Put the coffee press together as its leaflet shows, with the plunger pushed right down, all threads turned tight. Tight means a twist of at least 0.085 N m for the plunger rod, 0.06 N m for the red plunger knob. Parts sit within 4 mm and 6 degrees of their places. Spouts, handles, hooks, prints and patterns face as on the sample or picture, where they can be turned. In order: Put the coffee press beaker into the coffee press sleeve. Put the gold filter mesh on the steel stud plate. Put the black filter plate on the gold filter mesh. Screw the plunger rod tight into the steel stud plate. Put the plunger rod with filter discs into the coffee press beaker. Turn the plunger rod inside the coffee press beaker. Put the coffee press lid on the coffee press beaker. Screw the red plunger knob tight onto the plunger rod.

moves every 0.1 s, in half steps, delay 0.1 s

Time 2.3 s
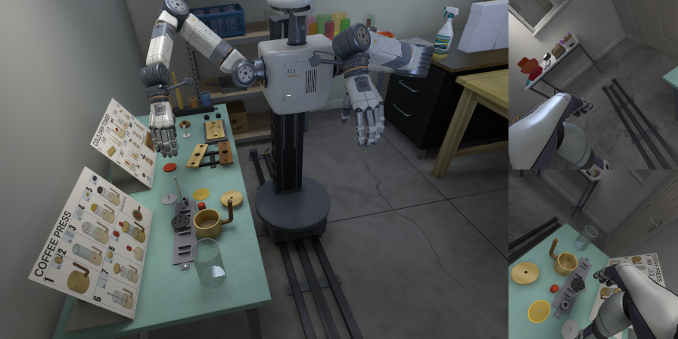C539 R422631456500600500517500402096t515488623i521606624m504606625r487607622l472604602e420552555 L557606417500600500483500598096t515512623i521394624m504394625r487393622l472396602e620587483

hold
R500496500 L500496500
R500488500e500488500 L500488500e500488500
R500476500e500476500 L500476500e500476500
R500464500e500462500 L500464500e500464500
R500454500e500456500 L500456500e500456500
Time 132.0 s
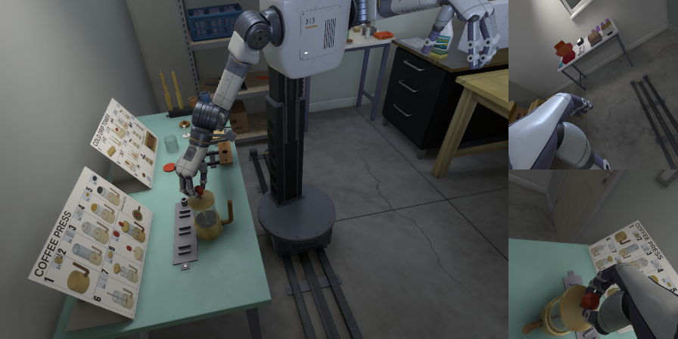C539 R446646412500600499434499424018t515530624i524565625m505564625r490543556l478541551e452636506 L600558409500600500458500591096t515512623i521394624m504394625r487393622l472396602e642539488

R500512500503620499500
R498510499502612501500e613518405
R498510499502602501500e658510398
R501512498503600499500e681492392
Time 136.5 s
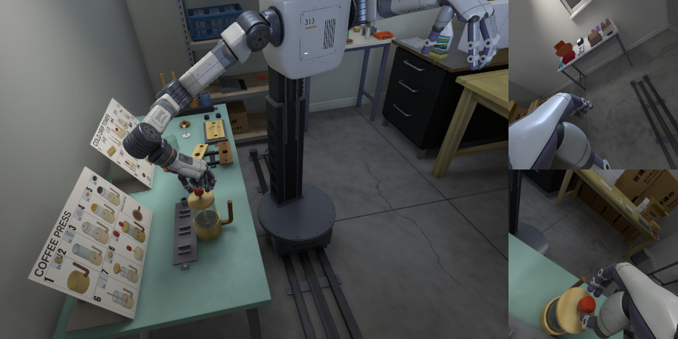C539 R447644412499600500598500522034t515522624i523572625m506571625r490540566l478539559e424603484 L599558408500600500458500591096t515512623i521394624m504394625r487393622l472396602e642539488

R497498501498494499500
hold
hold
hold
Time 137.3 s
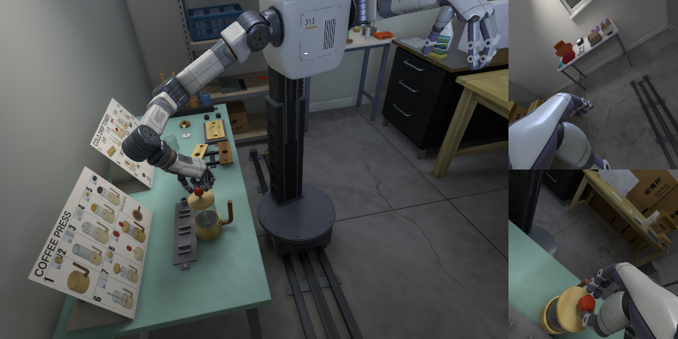C539 R446644411500600500596500528028t515525624i524569625m506567625r490540566l478539559e423599481 L599558409500600500458500591096t515512623i521394624m504394625r487393622l472396602e642539488

Rm500496500
R500500500500504500500t500504500i500497500m500496500
R498504499500516500500t500499500i500497500m500501500
R498506499500534500500i500497501
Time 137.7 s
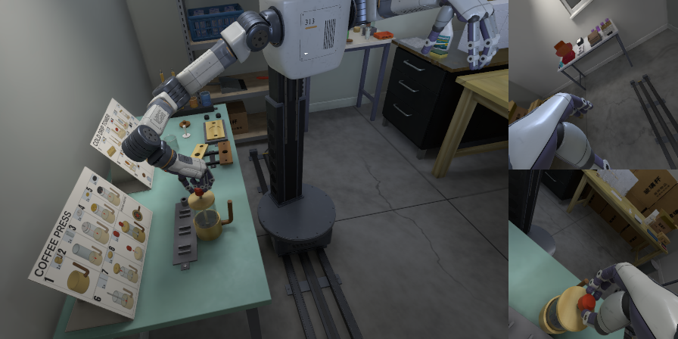C539 R446644411500600500597500526023t515528624i524567625m506564625r490540566l478539559e423599481 L599558409500600500458500591096t515512623i521394624m504394625r487393622l472396602e642539488

R500508500500566500500t501510497i499498499m500495498r500500499
R499508502500594500500t502522494i498493498m500490497r500500497l501500497e505546583
R498506503500612500500t503529490i498489496m500487495
R496506502500616500500i498488496r500500497
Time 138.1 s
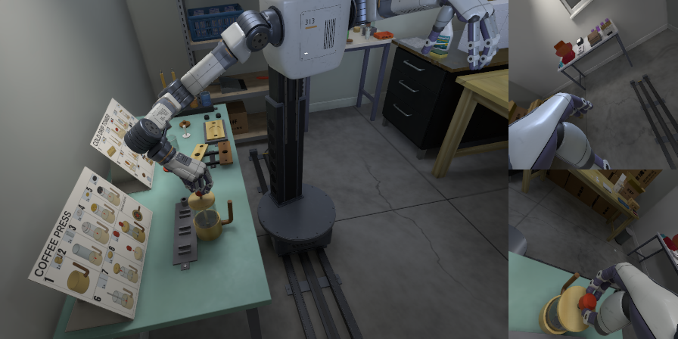C539 R446644411500600500598500478020t516530624i524566625m506563625r490540564l479539558e423606490 L599558409500600500458500591096t515512623i521394624m504394625r487393622l472396602e642539488

R499506502500616500500i498487496m499487494r500500497l501500498
R500508500500618500500l501500498
R500508500500616500500t502526490r500500497l500500498e542552564
R499508502500616500500m500487495l500500498e551556543
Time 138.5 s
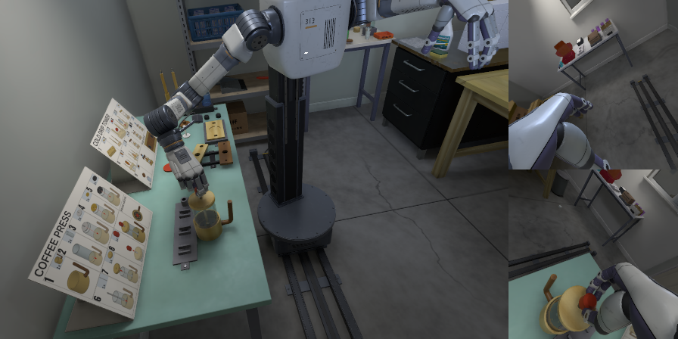C539 R446644412500600500554500416019t516530624i523566625m506563624r491540561l479539555e428615507 L599558409500600500458500591096t515512623i521394624m504394625r487393622l472396602e642539488

R500508500500616500500r500500497l500500498e558558521
R500508500500616500500e564560497
R500508500500616500500
R500508500500616500500r499501499l500501499
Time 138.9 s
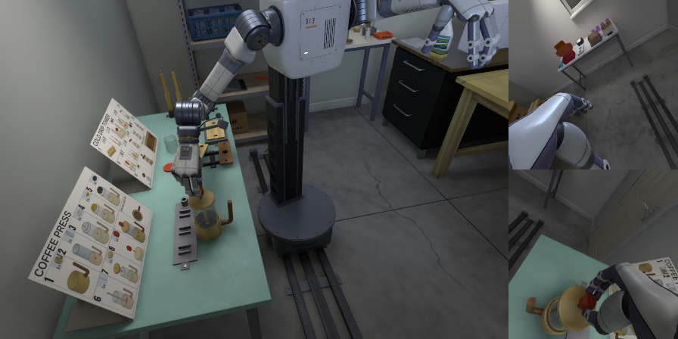C539 R446644412500600500479500402019t515530624i524566625m506563625r491540558l479539553e438626512 L599558409500600500458500591096t515512623i521394624m504394625r487393622l472396602e642539488

R501508498502616501500
R501508498502612501500
R501508498502596501500r500501499l500501499
R501508498502578501500
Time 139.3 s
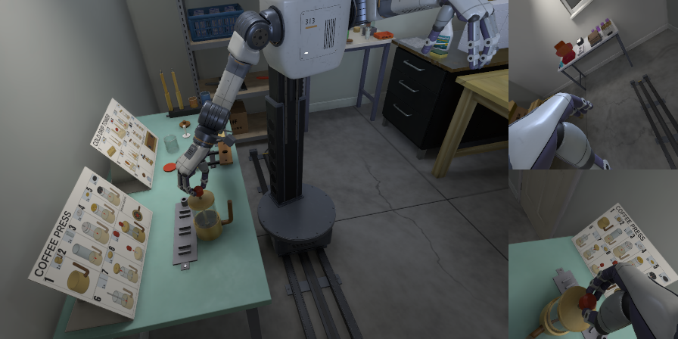C539 R446644412500600499417500444019t515530624i524566625m506563625r490541557l479540552e452635500 L599558409500600500458500591096t515512623i521394624m504394625r487393622l472396602e642539488

R501508498502568501500e558516440
R499506497500568500500r500502499l500501500e627530431
R499508497501578498500e688528411
R506508499504586498500e699502398
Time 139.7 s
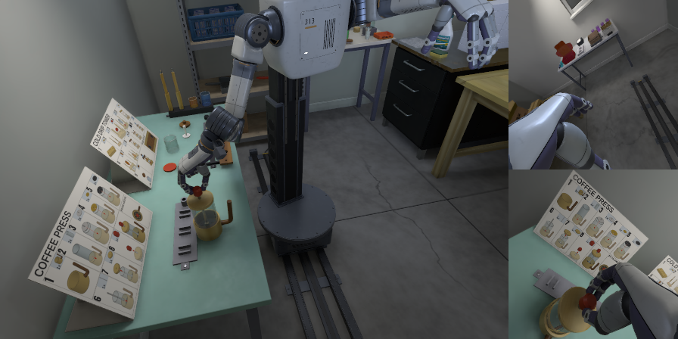C539 R445644412500600498401500489019t515530624i524566625m506563625r490543556l478542551e467640488 L599557409500600500458500591096t515512623i521394624m504394625r487393622l472396602e642539488

R506508499504598501500e674466389
R504508498503608499500e645438382
R501508498503614499500e619412377
R503508499503614499500e589394379
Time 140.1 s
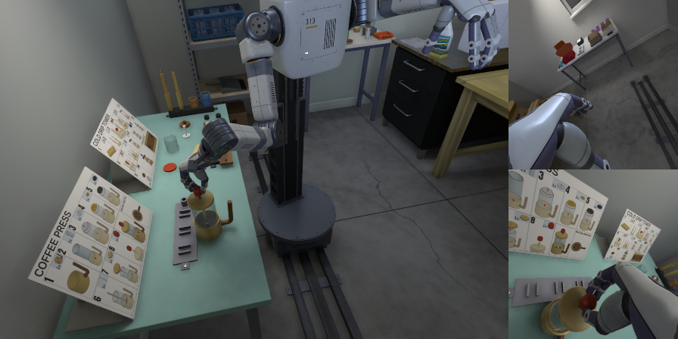C539 R446645412501600499416501554019t515530624i524566625m506563625r490543556l478542551e501635467 L600558409500600500458500591096t515512623i521394624m504394625r487393622l472396602e642539488

R504508498503614499500e558378383
R502508497502614501500e528372389
R503508495503582499500e507404423
Re500454467
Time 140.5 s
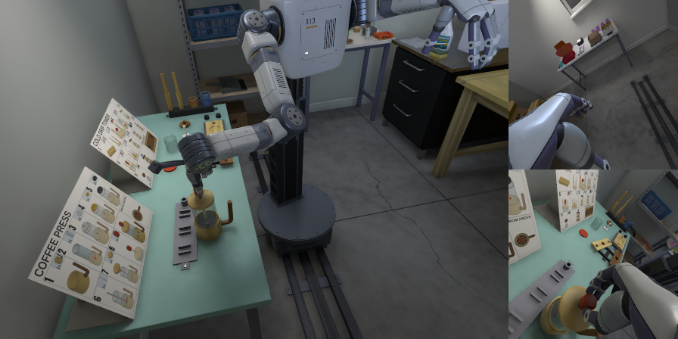C539 R446645412500600499476501597019t515530624i524566625m506563625r490543556l478542551e514613443 L600558409500600500458500591096t515512623i521394624m504394625r487393622l472396602e642539488

R501508498
R501508498500500500500
R501508498
Rt501516495i499492498m500492497
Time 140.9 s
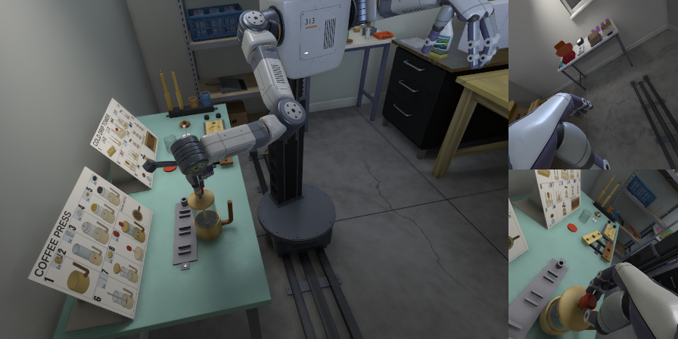C539 R447645412500600500485500599019t515530624i524566625m506563625r490543556l478542551e514607439 L599558409500600500458500591096t515512623i521394624m504394625r487393622l472396602e642539488

R499504497t500503500i500499500m500498500e504494498
R499498497t500498500i500502500m500502500e507486493
R499494497t500497500i500504500m500504500e508480491
R501492498500484500500t500494500i500506500m500507500r500499501l500499501e521484497
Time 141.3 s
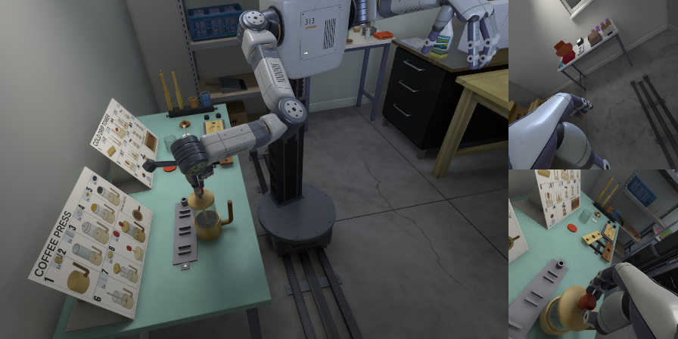C539 R447644412500600500484500599023t515528624i524567625m506565625r490543556l478542551e515606439 L599558409500600500458500591096t515512623i521394624m504394625r487393622l472396602e642539488

R500494500500442500500t500494500i500506500m500507500r500499502l500500503e547506519
R501498503500404500500t500496500i500501500m500504500r500498506l500499504e554556557
R499498504500386500500m500501500r500499504l501497504e525608593
R499498502499382502500r500499507l501498505e482634618
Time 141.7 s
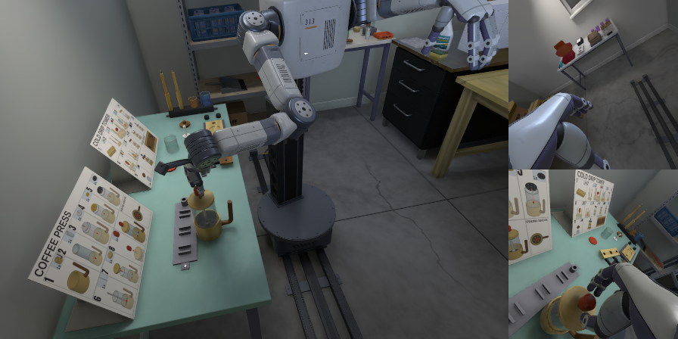C539 R446643412500600500445500583034t515523624i524572625m506572625r490541560l478541554e522608442 L599558409500600500458500591096t515512623i521394624m504394625r487393622l472396602e642539488

R497500501500382500500r500499505e441634629
R498502499500380500500r500499503e422614626
R498502499500380500500r500500502l500500501e415590614
R500500500500380500500e416566603
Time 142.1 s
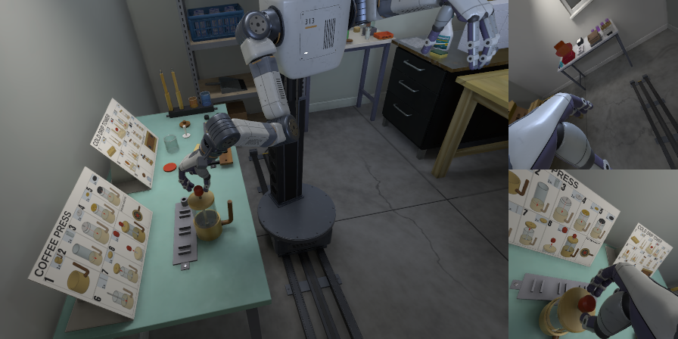C539 R446643412500600500402500517034t515522624i524571625m506572625r490540565l479539559e513633466 L599558409500600500458500591096t515512623i521394624m504394625r487393622l472396602e642539488

R500500500501382498500
R498500499499382497500e423532576
R496500499498384499500
R496498499498384499500
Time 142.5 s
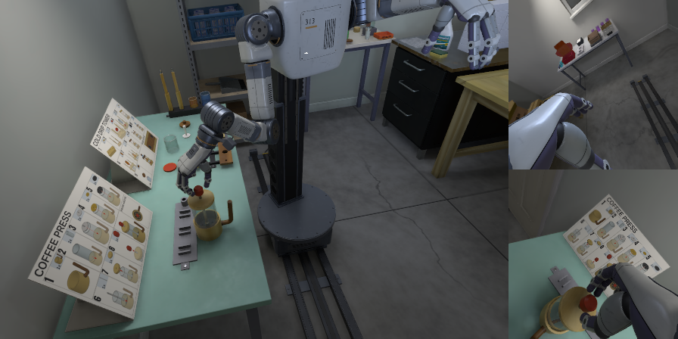C539 R446644412500600501420501441034t515522624i524571625m506572625r490540566l478539559e498643484 L599558409500600500458500591096t515512623i521394624m504394625r487393622l472396602e642539488

R496498499498384499500
R495498497498382499500
R495498497499382497500
R495498497499382497500
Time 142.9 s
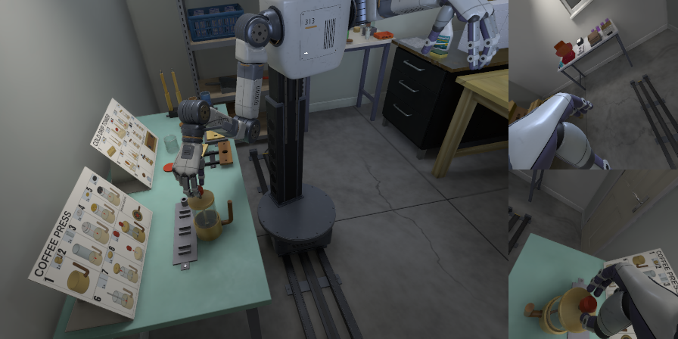C539 R446644412499600501487501401034t515522624i524571625m506572625r490540566l478539559e480644493 L599558409500600500458500591096t515512623i521394624m504394625r487393622l472396602e642539488

R496498499499382497500e387460497
R497498498499382497500e362440505
R497496498499382497500e344414505
R496498499501382496500e347394493
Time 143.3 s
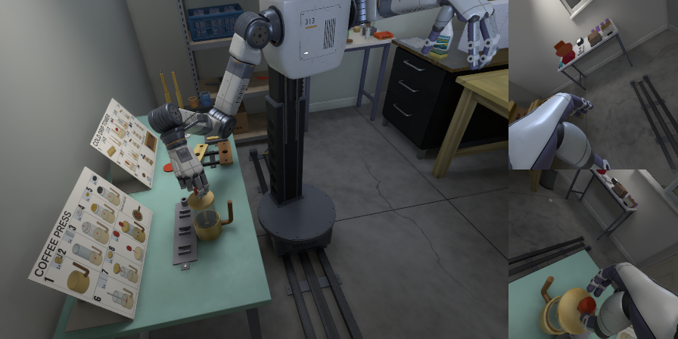C539 R447644412498600500562501422034t515522624i524571625m506572625r490540566l478539559e457637494 L599558409500600500458500591096t515512623i521394624m504394625r487393622l472396602e642539488

R497498498501382496500e369384469
R498496496499384497500e389370451
R498496496501384498500e411362432
R495496497501400498500e437372432
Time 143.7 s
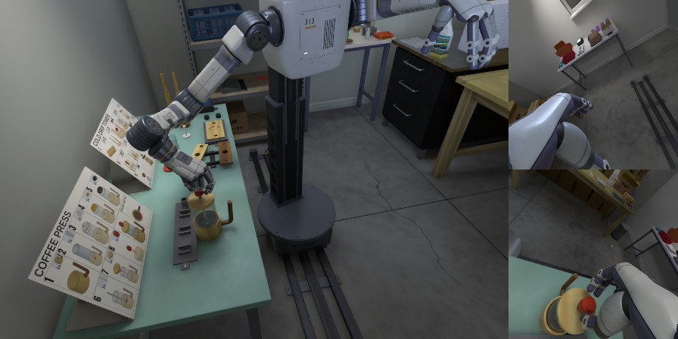C539 R447644412499600500600501491034t515522624i524571625m506572625r490540566l478539559e430615490 L599558409500600500458500591096t515512623i521394624m504394625r487393622l472396602e642539488

R494496498501440498500
hold
R498496499498498499500
hold
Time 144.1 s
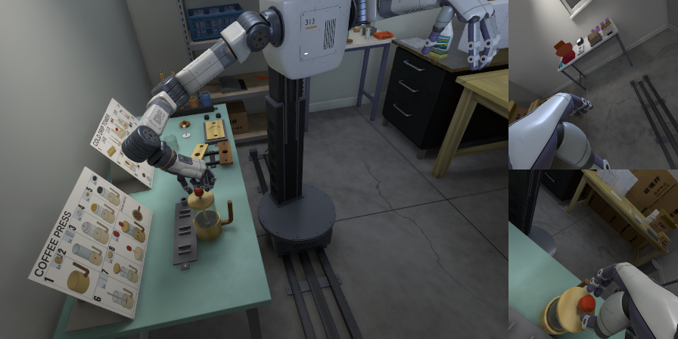C539 R446644412500600501596500527034t515522624i524571625m506571625r490540566l478539559e422599481 L599558408500600500458500591096t515512623i521394624m504394625r487393622l472396602e642539488

Rt500503500i500498500m500497500
R501502498t500504500i500496500m500496500
R501504498t500504500m500495500
Rt500504500i500496500m500495500
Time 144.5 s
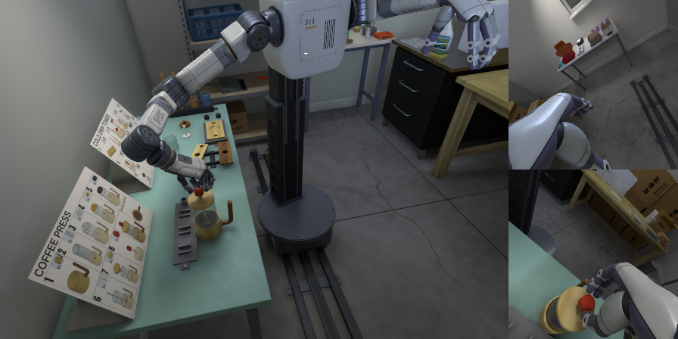C539 R446644411500600500596500527028t515525624i524568625m506568625r490540566l478539559e422599481 L599558409500600500458500591096t515512623i521394624m504394625r487393622l472396602e642539488

Rt500503500i500496500m500495500
Rt500501500m500495500
Rt500498500i500501500m500495500
R500504500500512500500t500508498i499497499m500497498r500500499
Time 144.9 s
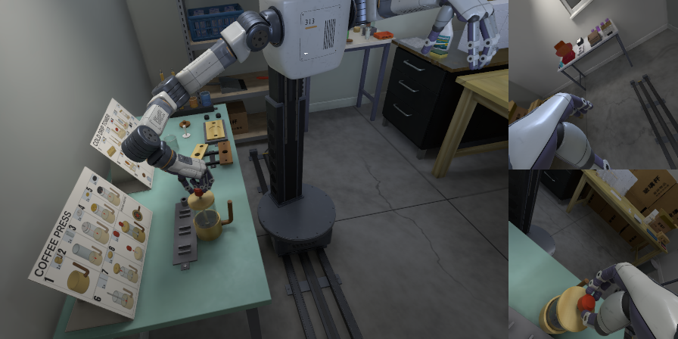C539 R446644411500600500596500527023t515526624i524565625m506563625r490540566l478539559e422599481 L599558409500600500458500591096t515512623i521394624m504394625r487393622l472396602e642539488

R500506500500530500500t502520495i499492498m500494497r500500497l501500498
R499508502500560500500t502520494i499492498
R499508502500590500500t502518495i499492498m500493497r500500497l501501497
R498508503500610500500t502519494i498490497m499492497r500500497e509552595
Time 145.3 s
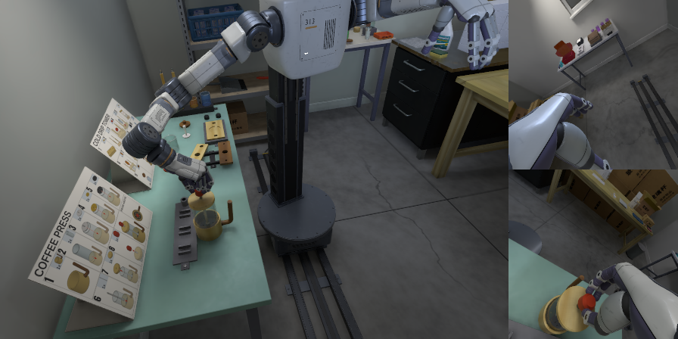C539 R446644411500600500600500500020t515529624i524565625m506563625r490540564l479539557e423602485 L599558409500600500458500591096t515512623i521394624m504394625r487393622l472396602e642539488

R496508502500616500500t502522493i498488497m499490496l500500498e517550598
R496510502500616500500t503525491i498487496m499489495r500500497l500500498e525550593
R497510501500614500500t503526491m500489495l500500498e534550580
R499510502500616500500i498487496r500500497l500501498e538550566
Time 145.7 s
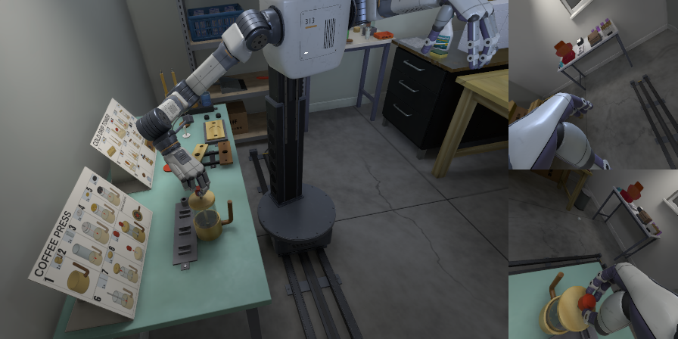C539 R446644412500600500572500430019t515529624i524565625m506562624r490540560l479540554e426612503 L599558409500600500458500591096t515512623i521394624m504394625r487393622l472396602e642539488

R499510502500616500500l500501498e545552549
R499510502500618500500r500501498l500501498e555556526
R500510500500616500500e562558500
R500510500500616500500e569560476
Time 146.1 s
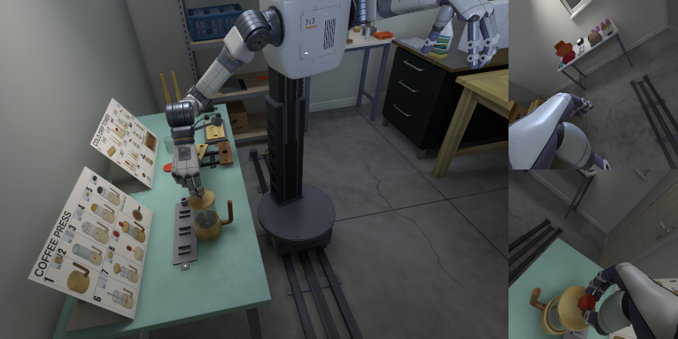C539 R446644412500600500501500400019t515529624i524565625m506562624r491541558l478541552e434622513 L599557409500600500458500591096t515512623i521394624m504394625r487393622l472396602e642539488

R500510500502616501500r499501499l500501499
R501510498502616501500
R501510498502616501500
R501510498502600501500t503526490r500501499
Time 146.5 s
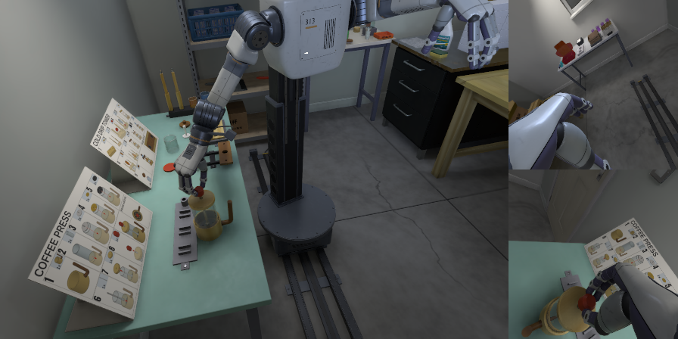C539 R446644412500600499431500428019t515529624i524565625m506562624r490542557l478542551e447633505 L599558409500600500458500591096t515512623i521394624m504394625r487393622l472396602e642539488

R503510499503580499500
R501510498503568499500
R498510499500566500500e618532437
R498510499500574500500e684534420
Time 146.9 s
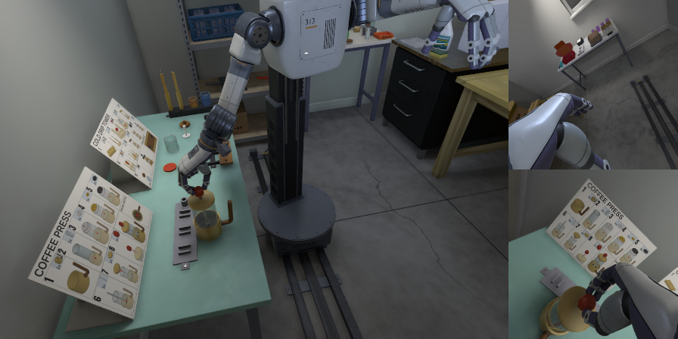C539 R446644412500600499403500475019t515529624i524565625m506562624r490542556l478542551e458637492 L599558409500600500458500591096t515512623i521394624m504394625r487393622l472396602e642539488

R506510499503582499500e704512405
R507510497504594501500e677476394
R504510498503604499500e649446387
R501510498503612499500e625420379
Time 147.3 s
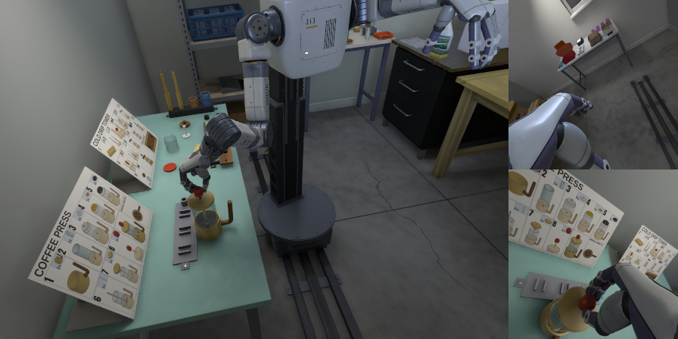C539 R446644412500600499405500532019t515529624i524565625m506562624r490543556l478542551e492640474 L600558409500600500458500591096t515512623i521394624m504394625r487393622l472396602e642539488

R501510498503614499500e597400377
R502510497503614499500e568384379
R502510497503616499500e537370386
R502512497503592499500e511392414
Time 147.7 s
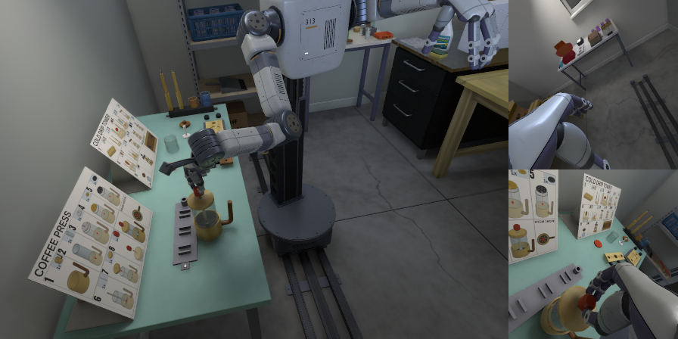C539 R446644412500600499454501589019t515529624i524565625m506562624r490543556l478542551e512621451 L600558409500600500458500591096t515512623i521394624m504394625r487393622l472396602e642539488

R502510497501550498500e501438455
R501510498501516498500
hold
hold
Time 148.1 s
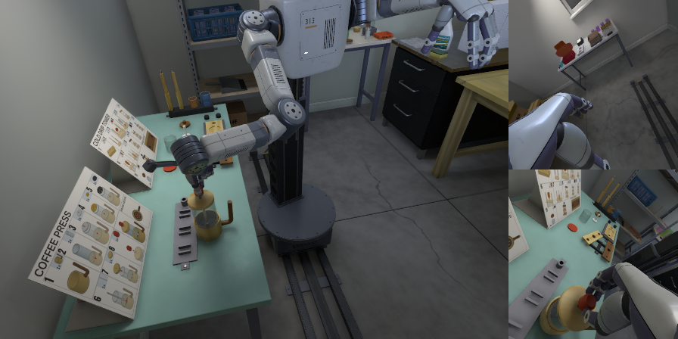C539 R447645412500600500484500599019t515530624i524565625m506562624r490543556l478542551e514607439 L599558409500600500458500591096t515512623i521394624m504394625r487393622l472396602e642539488

R499506497t503519494i498489497m500492497e504496498
R498500499t501507498i499496499m500497499e509488494
R498496499t500499500i500501500m500501500e510484492
R501494498500492500500t500497500i500503500m500503500e516482494
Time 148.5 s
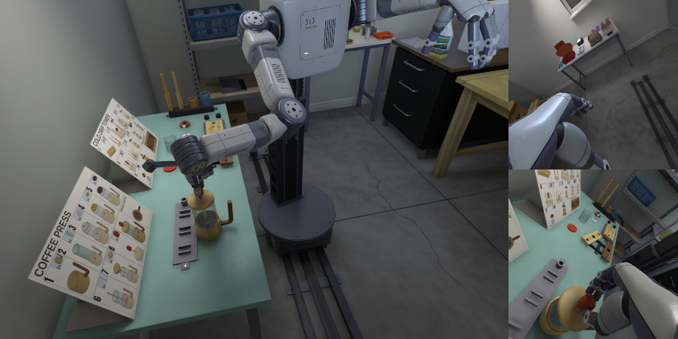C539 R447644412500600500484500599021t515528624i524565625m506563624r490543556l478542551e514606439 L599558409500600500458500591096t515512623i521394624m504394625r487393622l472396602e642539488

R500496500500456500500t500496500i500505500m500505500e540498512
R502496501500418500500t500495500i500506500m500507500r500500503l500498503e552538544
R499496504499394502500r500499504l500499503e534592582
R499498502499388502500i500501500r500498507l501498506e495626609
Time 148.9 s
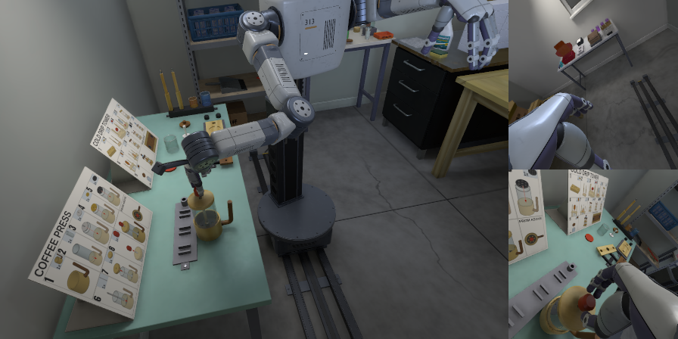C539 R447644412500600500450500587032t515524624i524572625m506569625r490542558l478541552e521607441 L599558409500600500458500591096t515512623i521394624m504394625r487393622l472396602e642539488

R497502501500384500500i500499500r500499504l500499504e453634622
R498504499501382498500r500500503l500500503e424622627
R500502500501384498500r500500502l500500502e430592614
R500500500500384500500r500499503
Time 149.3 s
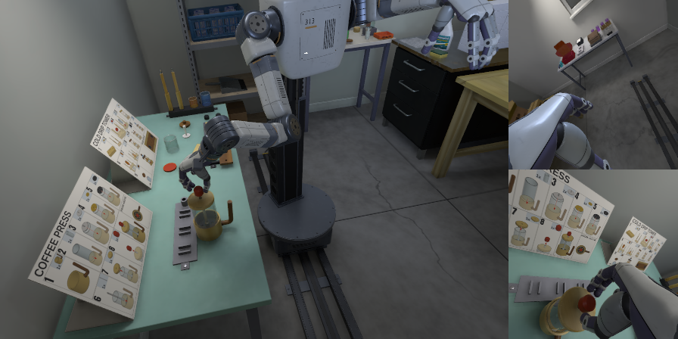C539 R446644412500600500404500527034t515522624i524571625m506571625r490541563l478540557e515631463 L599558409500600500458500591096t515512623i521394624m504394625r487393622l472396602e642539488

R500500500498386499500r500500502
R500500500498386499500r500500502l501500501e444538574
R497500501498386499500r500500501
R493500500498386499500
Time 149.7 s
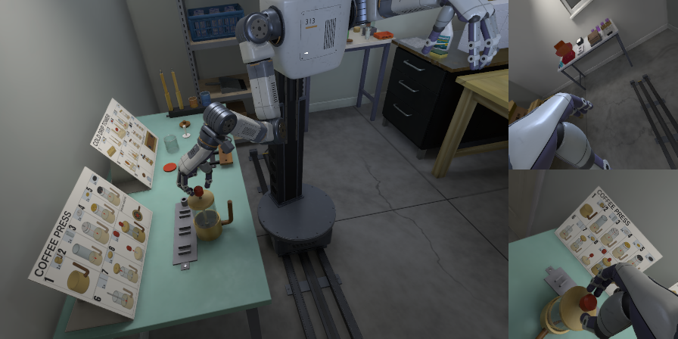C539 R447644412500600501413500451034t515522624i524571625m506571625r490541566l479540559e504641481 L600558409500600500458500591096t515512623i521394624m504394625r487393622l472396602e642539488

R494498498498386499500l500499501
R496498499498386499500
R497498498498386499500e379492535
R497500498499388497500e368480530
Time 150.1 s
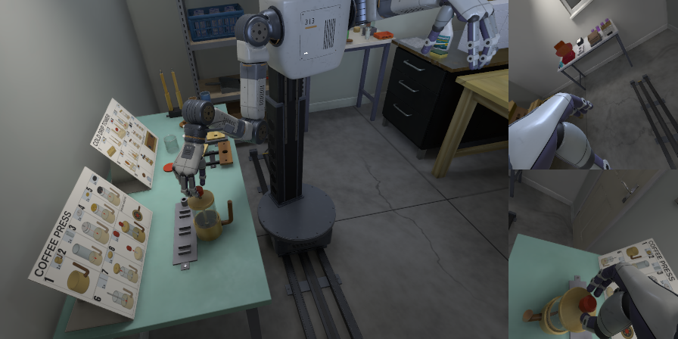C539 R446644412499600500473500404034t515522624i524571625m506571625r490540566l479539560e487645490 L599558409500600500458500591096t515512623i521394624m504394625r487393622l472396602e642539488

R496500499499386497500
R496498499499386497500e377458501
R495496497499386497500e361438504
R497498498501386498500e351418500
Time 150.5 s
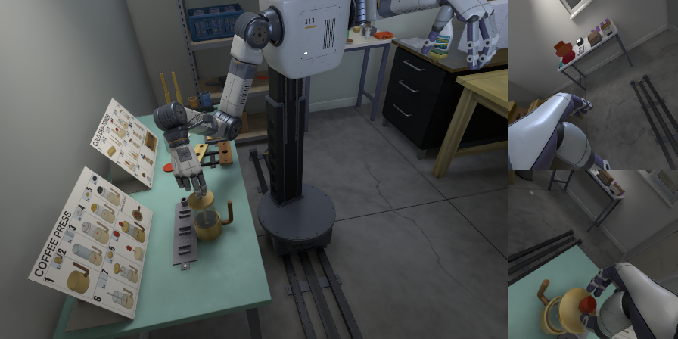C539 R446644412499600500549501413034t515522624i524571625m506571625r490540566l479539560e462639494 L599558409500600500458500591096t515512623i521394624m504394625r487393622l472396602e642539488

R497498498501386498500e355396491
R497498498499386497500e373382471
R497496498499386497500e393374451
R498496496501386498500e413364433
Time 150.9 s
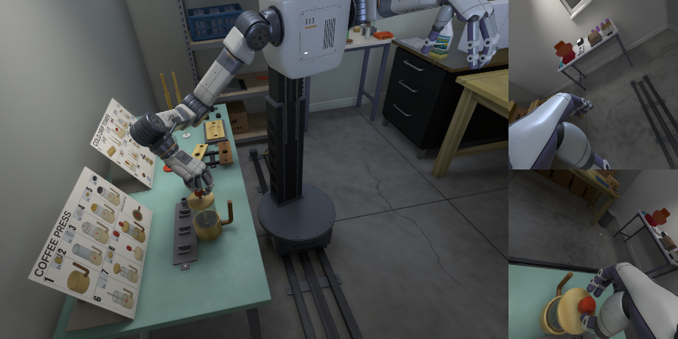C539 R447644412499600500596501473034t515522624i524571625m506571625r490540566l479539560e435621492 L599558409500600500458500591096t515512623i521394624m504394625r487393622l472396602e642539488

R498496496501388498500e436362419
R497496498501396498500e466382420
R496496499499432497500
hold
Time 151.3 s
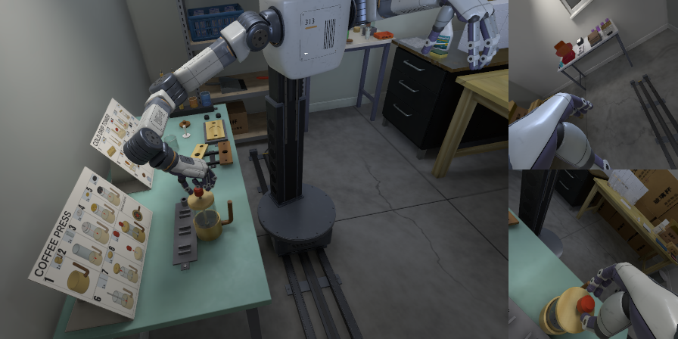C539 R447644411500600500590500544034t515522624i524571625m506571625r490540566l479539560e422595478 L599558408500600500458500591096t515512623i521394624m504394625r487393622l472396602e642539488

R497500501500494500500
hold
hold
hold
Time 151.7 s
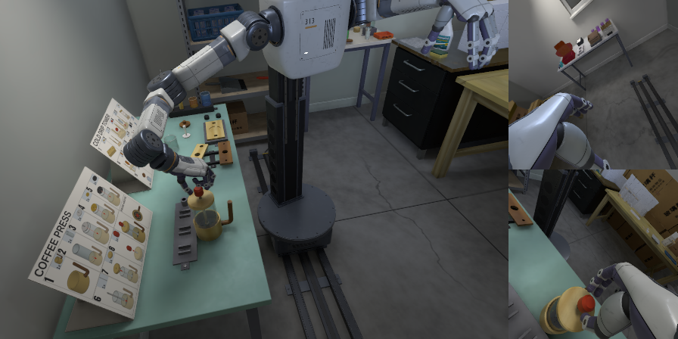C539 R446643412500600500587500549034t515522624i524571625m506571625r490540566l479539560e422593475 L599558409500600500458500591096t515512623i521394624m504394625r487393622l472396602e642539488

hold
R502502501t500504500i500495500m500496500e496492499
R502504501e494486501
Ri500495500m500496501
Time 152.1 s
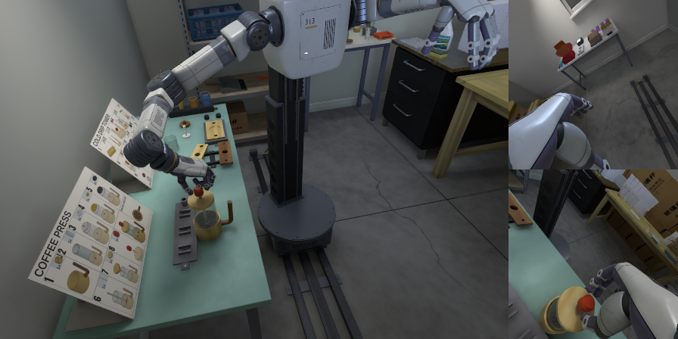C539 R446644411500600500587500549030t515524624i524569625m506569625r490540566l479539560e422592475 L599558409500600500458500591096t515512623i521394624m504394625r487393622l472396602e642539488

Rt500503500i500495500m500496500
Ri500495500m500496500
R500500500500502500500t500498501i499500500m500495500
R500504500500516500500m500496500e492496512
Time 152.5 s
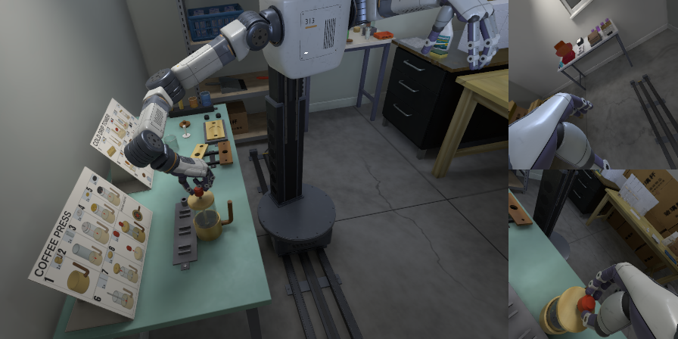C539 R447644411500600500587500549023t515526624i524564626m506564625r490540566l479539560e421591475 L599558409500600500458500591096t515512623i521394624m504394625r487393622l472396602e642539488

R500508500500534500500i500501500m500495500
R500508500500566500500t501506499i500497499m500498499
R498504499500594500500t501515496i500493498m500496498r500500497l500501498
R497504501500612500500t502523493i499489497m500493496l501500497e503570600
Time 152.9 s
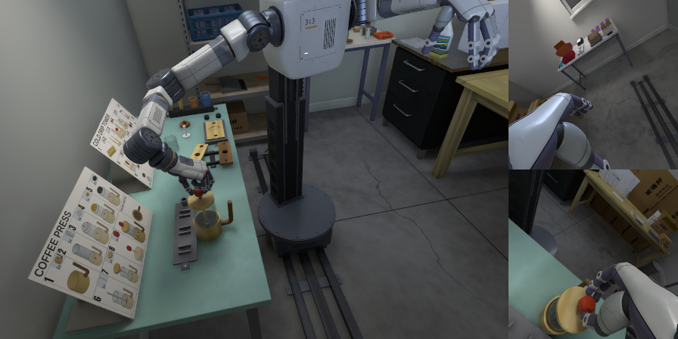C539 R447645411500600500598500521022t515525625i523564625m506561625r490540566l479539560e420593480 L599558409500600500458500591096t515512623i521394624m504394625r487393622l472396602e642539488

R496504502500616500500t502526491i498488496m499489495r500500497l501500497
R496504502500616500500t503527491i498487496m499488495r500500497l501501497
R497504501499616502500r500500497l501500497
R500504500499616502500r500500497l500500498
